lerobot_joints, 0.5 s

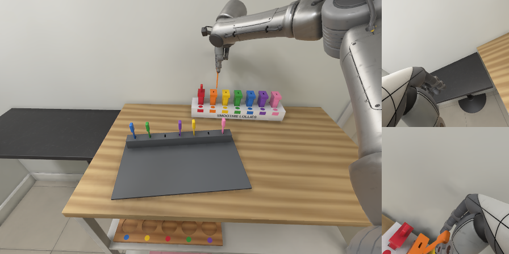R joints 106 58 -113 72 89 -52 61, 838 -384 1047, -1 1 -100, 93 -36 -1, 7, tips 16 33 134, 19 65 135, 7 47 69, -11 45 61. L joints 61 89 -31 129 82 -85 57, 561 353 1127, 0 0 -100, -100 0 0, 104, tips 9 10 133, 25 -112 135, 7 -113 135, -11 -113 131. Torso joints 640. Base. Head -18 39. Camera 137 -26 1349, 73 -24 -63, -31 -95 0
{"right_j1.pos": 106.2, "right_j2.pos": 57.7, "right_j3.pos": -113.0, "right_j4.pos": 71.9, "right_j5.pos": 88.7, "right_j6.pos": -52.3, "right_j7.pos": 61.3, "right_grip.pos": 6, "right_thumb_x.pos": 15.7, "right_thumb_y.pos": 33.3, "right_thumb_z.pos": 133.8, "right_index_x.pos": 18.6, "right_index_y.pos": 65.0, "right_index_z.pos": 135.4, "right_middle_x.pos": 6.8, "right_middle_y.pos": 47.4, "right_middle_z.pos": 68.7, "right_ring_x.pos": -10.9, "right_ring_y.pos": 45.5, "right_ring_z.pos": 61.1, "left_j1.pos": 60.9, "left_j2.pos": 89.0, "left_j3.pos": -31.1, "left_j4.pos": 128.9, "left_j5.pos": 81.6, "left_j6.pos": -84.9, "left_j7.pos": 56.9, "left_grip.pos": 100, "left_thumb_x.pos": 8.8, "left_thumb_y.pos": 9.9, "left_thumb_z.pos": 133.1, "left_index_x.pos": 24.9, "left_index_y.pos": -112.5, "left_index_z.pos": 134.8, "left_middle_x.pos": 6.5, "left_middle_y.pos": -112.5, "left_middle_z.pos": 135.3, "left_ring_x.pos": -11.4, "left_ring_y.pos": -113.1, "left_ring_z.pos": 131.3, "t1.pos": 639.5, "forward.pos": 0.0, "left.pos": 0.0, "turn_left.pos": 0.0, "pan.pos": -18.3, "tilt.pos": 39.1}

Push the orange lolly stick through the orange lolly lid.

{"right_j1.pos": 104.3, "right_j2.pos": 55.4, "right_j3.pos": -112.2, "right_j4.pos": 66.3, "right_j5.pos": 89.4, "right_j6.pos": -52.0, "right_j7.pos": 58.8, "right_grip.pos": 0, "right_thumb_x.pos": 19.8, "right_thumb_y.pos": 59.5, "right_thumb_z.pos": 123.6, "right_index_x.pos": 21.5, "right_index_y.pos": 38.7, "right_index_z.pos": 124.0, "right_middle_x.pos": 6.8, "right_middle_y.pos": 48.1, "right_middle_z.pos": 67.4, "right_ring_x.pos": -10.9, "right_ring_y.pos": 45.3, "right_ring_z.pos": 61.1, "left_j1.pos": 60.8, "left_j2.pos": 89.0, "left_j3.pos": -31.0, "left_j4.pos": 128.8, "left_j5.pos": 81.7, "left_j6.pos": -84.9, "left_j7.pos": 56.9, "left_grip.pos": 100, "left_thumb_x.pos": 8.8, "left_thumb_y.pos": 9.9, "left_thumb_z.pos": 133.1, "left_index_x.pos": 24.9, "left_index_y.pos": -112.5, "left_index_z.pos": 134.8, "left_middle_x.pos": 6.5, "left_middle_y.pos": -112.5, "left_middle_z.pos": 135.3, "left_ring_x.pos": -11.4, "left_ring_y.pos": -113.1, "left_ring_z.pos": 131.3, "t1.pos": 639.5, "forward.pos": 0.0, "left.pos": -0.1, "turn_left.pos": 0.0, "pan.pos": -18.1, "tilt.pos": 39.2}
